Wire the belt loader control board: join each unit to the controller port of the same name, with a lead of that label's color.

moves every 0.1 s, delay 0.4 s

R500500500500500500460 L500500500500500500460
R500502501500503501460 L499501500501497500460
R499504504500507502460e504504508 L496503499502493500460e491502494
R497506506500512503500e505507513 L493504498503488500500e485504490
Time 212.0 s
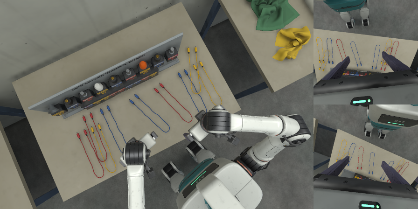C583 R541711253500600500425500433128e610673248 L483725230500600500426500433128e487676158

R496508508500516504460e507508514 L491506498504484499460e484504487
R496509509500517505460e508509514 L490506498505482499460e484505486
R497509509501518505460e509509513 L491506498505482500460e482507487
R497509509501518505460e508508512 L491506498505483500478e482508487
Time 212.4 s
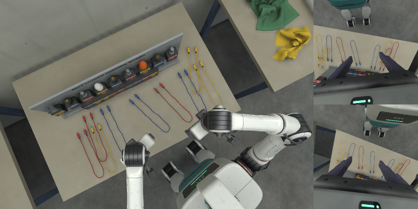C583 R541712255497600500419498441088e612674251 L481726230500600503433502426088e484677155

R496509509500518505460e508508511 L490506498505483499500e485507487
R496509509500518505472e507508511 L489506498505482499500e486507487
R497509509500517505500e507508510 L490506498505482500500e490505487
R497509510500517505500e508506507 L490507497505482500500e491504488
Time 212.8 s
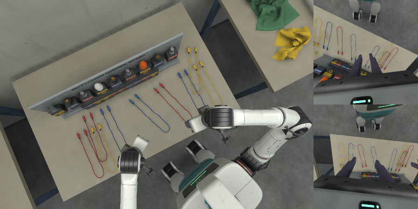C583 R539716259490599503407492465054e615678256 L477729229498599510455508411026e477679149

R497509510501518505500e507507508 L490506497505482500500e490506488
R497508509501518505500e506507508 L490506498505482499500e492505489
R497509510500518505500e505509510 L489506498504482499500e491506490
R497509510500518505500e504507508 L490506498505482500500e492506491
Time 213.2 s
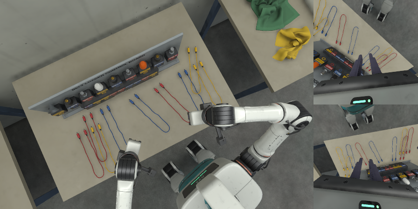C583 R537721263483598507402483495026e618681260 L472732228495598518484517403026e472682143

R497509510500518505500 L490507498505482500500e495503489
R497509509501518505500e504504504 L491507498505483500500e496503491
R497509508501517505500e502506507 L491507498505483500500e493506493
R497510509500517505500e502505505 L491507499505482499500
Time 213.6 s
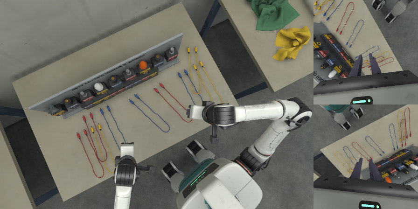C583 R536724267479597512404477518026e621685264 L468734227490597522508523403026e468684139

R496509509500518505500e501506506 L491507499505482499500
R497509509500518505500e500506506 L492507498505482500500e495505496
R497510508500518505500 L492508498504482500500
R496510508500518505500 L492509500505482499500
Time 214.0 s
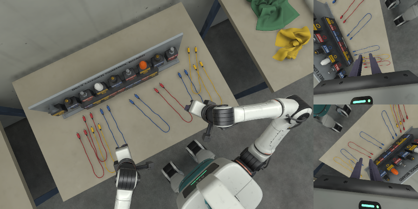C583 R535729271476595518414470542026e622687266 L464737226484595526533530410026e466686135

R497510508500517506500 L493508500506483499500
R496511508499516508500e503509508 L493508500507484497500e491509494
R495512508497515510500e505513511 L494509501509485496500e488513491
R493513509496514511500 L494511502510485495500
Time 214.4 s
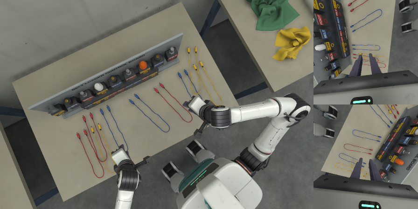C583 R533733275474593526434464566026e622688267 L460741226477593528558537428026e465687133

R494513508497514511500 L495509502511486495500
R494513507497514511500 L496509502511486495500e492510489
R493513507496514511500 L496510503511486495500e490513491
R493514507496514511500 L496510504510486495500e492511492
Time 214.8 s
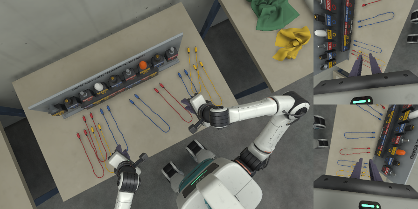C583 R531738278468591528454459579026e625692271 L458745226475591534573541446026e461691129

R494514507496514511500 L496510503510485495500
R494513507497515511500 L496510503511485495500
R494513506497515511500 L497510504511486495500
R493514506496514512500e503512508 L497511504511486494500
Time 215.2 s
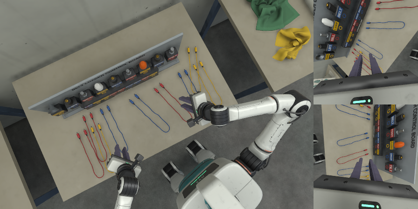C583 R528744281460586531479458588026e628695272 L456749227473586543586542470026e458696125

R494514507496514512500e502514510 L497512504510486494500e493510497
R494514507496514511500 L497511504510486495500e492512500
R493513506497514511500 L497511504511485495500
R494513507497515511500 L497511504511485495500
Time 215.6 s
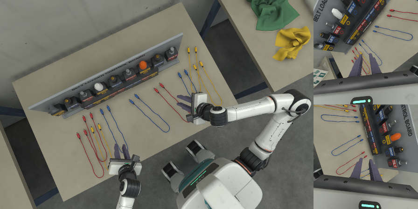C583 R524751284452580537509463593026e630699274 L454754229469580551593537499026e457698122

R494514507496514511500 L497511504511486495500
R494514507496514511500 L497511504511486495500
R494514507496515512500 L496511503511485494500
R495513507497515512500 L496511503510485495500
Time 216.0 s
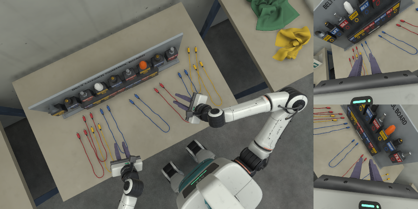C583 R522756287449574543532470590026e629701277 L453759230463574556593529522026e454702122

R495514507497514511500 L497511503510486495500
R495513507496514511500e487502505 L497511503511486495500
R495513506496514511500e486502505 L497510503510486495500
R496511505497511509500 L497508503508489496500
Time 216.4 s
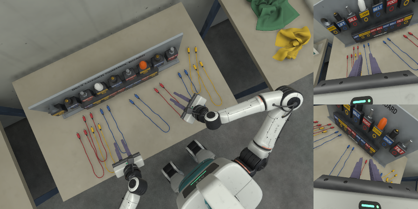C583 R519762290446568550555483582026e626704279 L452763232456568559587517546026e452704125

R497508505498508506500 L498506502506492497500
R498504503499505504500 L499504501504495498500
hold
hold
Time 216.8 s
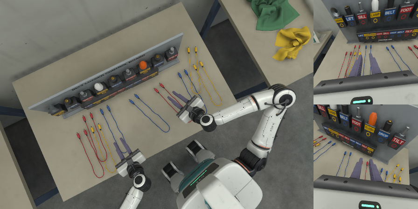C583 R517768293447562557572498569026e621705281 L450768233449562559576502564026e451705130

hold
B500500502
B500500509
B500500518
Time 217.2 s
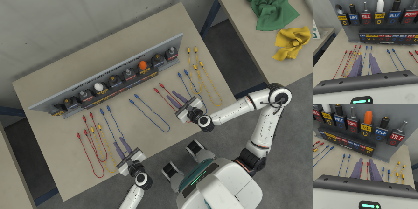C583 R517769294447561559574500567026e619706282 L450769234447561559575500567026e450706131

B500500527
R499500499 L499500499 B500500535
B500500543
L500500499 B500500551
R499500500 L500500499 B500500557
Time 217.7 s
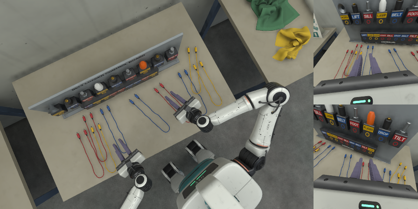C583 R512769292445561556572500570026e613706284 L448769229445561557572500569026e452706125

B500500563
B500500569
R500500499 L500500499500499500500 B500500573
B500500576
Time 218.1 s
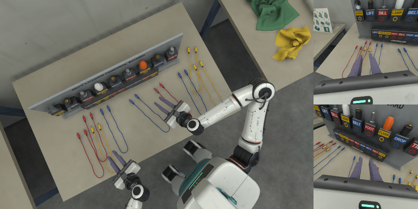C583 R495769282438561548561500579026e594706289 L440769211438561549562500579026e459706107

B500500579
B500500581
B500500582
B500500581
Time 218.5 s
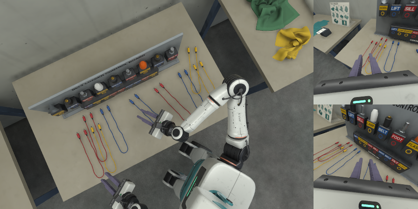C583 R472769263429562534543500590026e567706291 L433768182429561534543500590026e475706084

B500500579
B500500577
B500500574
B500500569
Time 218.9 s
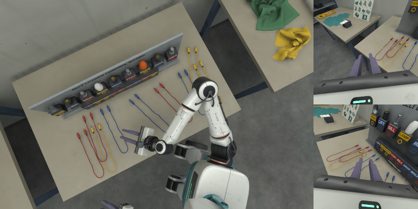C583 R451769235423562516520500598026e536706286 L433768147423561516519500598026e498706062

B500500564
L500500501 B500500558
B500500552
B500500545
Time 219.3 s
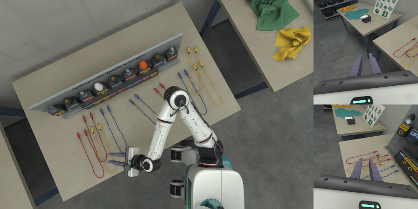C583 R438769205421562497497500600026e510706274 L441768115421561497496500600026e523706048

R500500501 B500500537
B500500528
R500500501 L499500501 B500500519
B500500511
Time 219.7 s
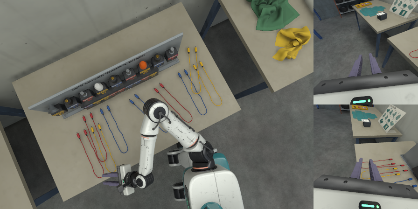C583 R433769182423562484480500598026e493706263 L452769094423561484479500598026e542706042

R500500501 L499500501500501500500 B503500503
Le502497501 B512500500
B526500500
B540500500
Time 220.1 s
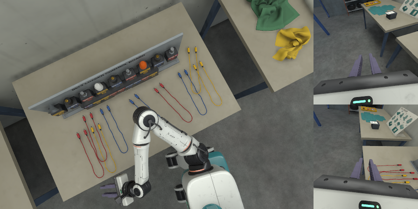C583 R432769171424561478472500596026e487706258 L457769085424561478472500596026e550706041

L498502499 B551500500
B558500500
B560500500
B558500500
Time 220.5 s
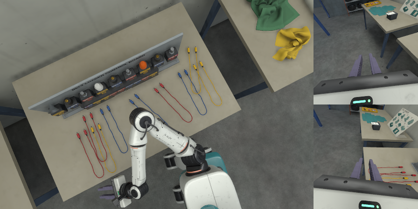C583 R426768169424561478472500596026e477706255 L451768083424561478472500596026e541705038

B551500500
B541500500
B529500500
B515500500
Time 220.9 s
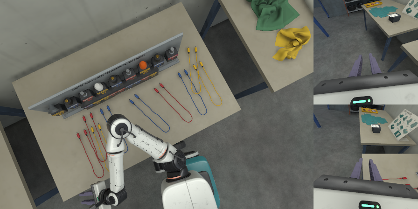C583 R398769161424562478472500596026e453706248 L423769075424562478472500596026e516705031

B503500498
B498500493
B499500485
B500500477
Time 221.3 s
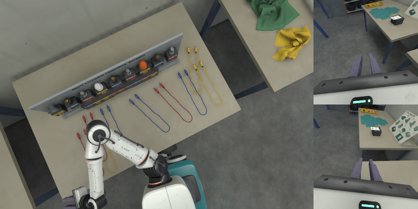C583 R384769157425562478472500596026e439706244 L409769071424562478472500596026e503705027

R499501501 B501500470
L500500501 B501500463
B500500456
R500500501 L499500501 B500500449
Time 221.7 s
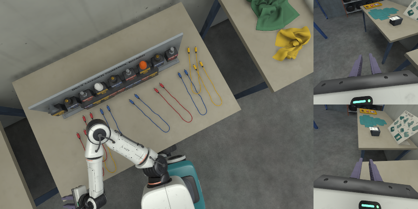C583 R385769163423562481476500597026e444706248 L407769076423561482476500597026e498705028

B500500444
B500500438
B500500433
B500500429
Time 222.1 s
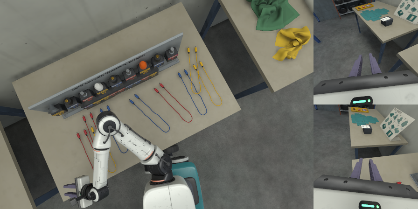C583 R388769182422561491489500599026e457706258 L398769093422561492489500599026e482705033

R500500501 L500500501 B500500426
B500500423
B500500420
B500500418
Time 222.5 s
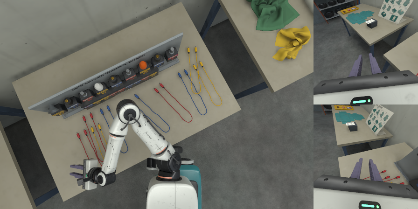C583 R396769205421561505506500600026e480706270 L390769115421561505507500600026e459705044

B500500417
B500500417
R500500500500501500500 B500500418
B500500419
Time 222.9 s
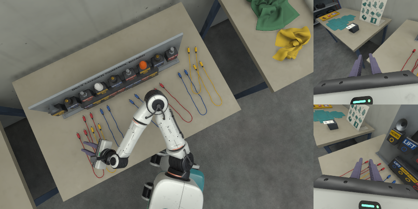C583 R412769234425561523529500596026e510706277 L385769149425562524530500595026e435705064

B500500420
B500500423
B500500426
B500500430
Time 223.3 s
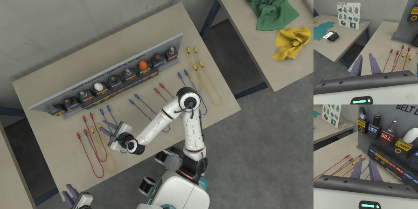C583 R436769260433561542553500585026e542706277 L389769184433562542553500585026e416705089

B500500435
B500500440
B500500445
R499500500 B500500451
